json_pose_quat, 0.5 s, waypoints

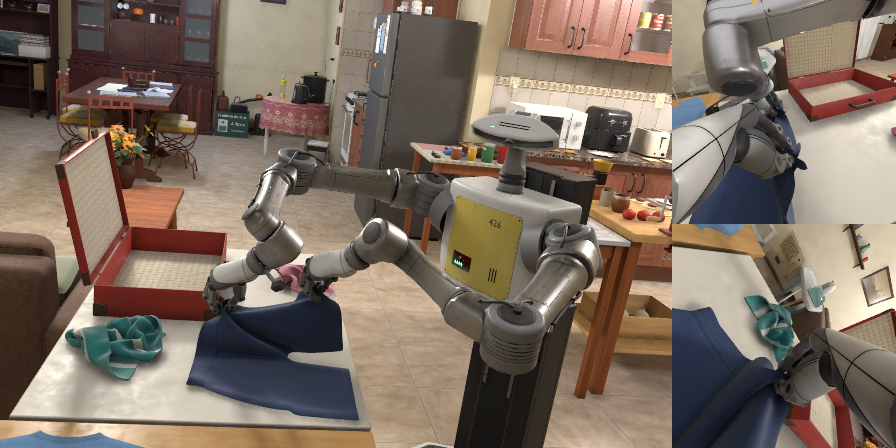R 700 -239 115, -15 -38 -91, 90 -44 4, 1, tips 18 45 132, 25 61 135, 7 63 135, -11 57 131. L 523 -117 186, -24 -44 -87, -88 48 0, 0, tips 18 -47 133, 27 -60 136, 7 -59 136, -12 -52 132. Base. Camera 1338 996 762, -58 -76 -29, -81 57 11
{"right": {"position": [0.700, -0.239, 0.115], "rotation": [0.125, 0.831, 0.515, -0.166], "gripper": 0.001, "thumb": [0.018, 0.045, 0.132], "index": [0.025, 0.061, 0.135], "middle": [0.007, 0.063, 0.135], "ring": [-0.011, 0.057, 0.131]}, "left": {"position": [0.523, -0.117, 0.186], "rotation": [0.222, 0.491, -0.832, 0.134], "gripper": 0.000, "thumb": [0.018, -0.047, 0.133], "index": [0.027, -0.060, 0.136], "middle": [0.007, -0.059, 0.136], "ring": [-0.012, -0.052, 0.132]}, "base": [0.000, 0.000, 0.000]}

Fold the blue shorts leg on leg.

{"right": {"position": [0.706, -0.223, 0.097], "rotation": [0.136, 0.827, 0.513, -0.184], "gripper": 0.000, "thumb": [0.019, 0.060, 0.126], "index": [0.023, 0.053, 0.132], "middle": [0.006, 0.056, 0.132], "ring": [-0.011, 0.058, 0.131]}, "left": {"position": [0.529, -0.092, 0.151], "rotation": [0.251, 0.487, -0.823, 0.150], "thumb": [0.019, -0.064, 0.127], "index": [0.023, -0.047, 0.131], "middle": [0.006, -0.052, 0.132]}}
